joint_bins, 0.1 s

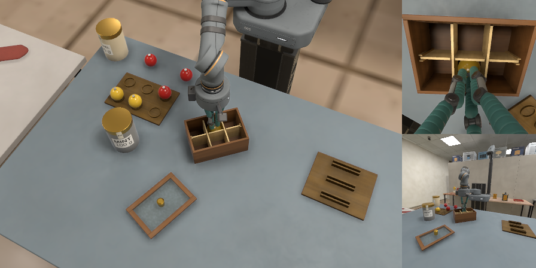R joints 65 -87 45 71 -21 74 95, 549 24 68, 0 0 -100, 100 -7 0, 8. Torso joints 919. Base. Camera 1156 337 1142, -44 -27 -86, -44 90 -5

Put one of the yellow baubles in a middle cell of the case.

128 128 128 128 128 127 128 47 128 128 128 128
